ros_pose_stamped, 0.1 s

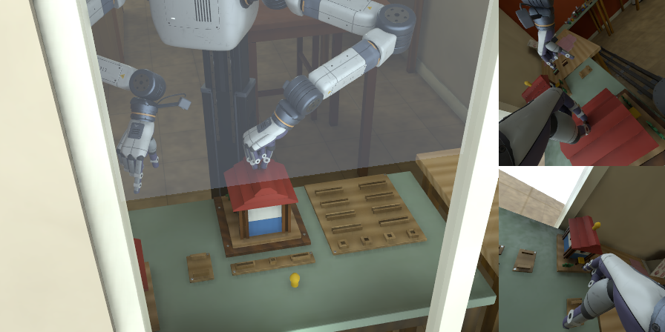R 558 25 200, 0 0 -100, 100 0 0, 66, tips 15 -9 124, 15 100 125, 6 43 74, -10 40 66, -21 39 59. L 436 279 197, 1 -1 -100, -39 92 -1, 1, tips 15 -36 125, 17 -57 126, 6 -45 63, -10 -43 56, -22 -42 51. Base. Camera 1617 663 1066, -77 -27 -57, -30 95 -4
right_pose: {position: {x: 0.5576, y: 0.0252, z: 0.1999}, orientation: {x: -0.707, y: -0.707, z: 0.000, w: 0.000}}
right_gripper: {position: 0.0656}
right_thumb: {thumb_x: 0.0151, thumb_y: -0.0088, thumb_z: 0.1241}
right_index: {index_x: 0.0153, index_y: 0.1003, index_z: 0.1255}
right_middle: {middle_x: 0.0064, middle_y: 0.0435, middle_z: 0.0738}
right_ring: {ring_x: -0.0096, ring_y: 0.0401, ring_z: 0.0658}
right_little: {little_x: -0.0213, little_y: 0.0394, little_z: 0.0594}
left_pose: {position: {x: 0.4362, y: 0.2787, z: 0.1971}, orientation: {x: -0.200, y: 0.980, z: -0.007, w: 0.003}}
left_gripper: {position: 0.0006}
left_thumb: {thumb_x: 0.0153, thumb_y: -0.0355, thumb_z: 0.1249}
left_index: {index_x: 0.0166, index_y: -0.0571, index_z: 0.1264}
left_middle: {middle_x: 0.0063, middle_y: -0.0453, middle_z: 0.0631}
left_ring: {ring_x: -0.0099, ring_y: -0.0427, ring_z: 0.0560}
left_little: {little_x: -0.0220, little_y: -0.0420, little_z: 0.0513}
base: {forward: 0.0000, left: 0.0000, turn_left: 0.000}

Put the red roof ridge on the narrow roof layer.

right_pose: {position: {x: 0.5577, y: 0.0252, z: 0.1999}, orientation: {x: -0.707, y: -0.707, z: 0.000, w: 0.000}}
right_gripper: {position: 0.0653}
right_thumb: {thumb_x: 0.0151, thumb_y: -0.0089, thumb_z: 0.1243}
right_index: {index_x: 0.0152, index_y: 0.1024, index_z: 0.1252}
right_middle: {middle_x: 0.0063, middle_y: 0.0435, middle_z: 0.0734}
right_ring: {ring_x: -0.0096, ring_y: 0.0401, ring_z: 0.0659}
right_little: {little_x: -0.0211, little_y: 0.0395, little_z: 0.0594}
left_pose: {position: {x: 0.4363, y: 0.2788, z: 0.1969}, orientation: {x: -0.200, y: 0.980, z: -0.007, w: 0.003}}
left_gripper: {position: 0.0132}
left_thumb: {thumb_x: 0.0153, thumb_y: -0.0235, thumb_z: 0.1249}
left_index: {index_x: 0.0156, index_y: -0.0690, index_z: 0.1254}
left_middle: {middle_x: 0.0063, middle_y: -0.0433, middle_z: 0.0661}
left_ring: {ring_x: -0.0099, ring_y: -0.0427, ring_z: 0.0590}
left_little: {little_x: -0.0210, little_y: -0.0400, little_z: 0.0543}
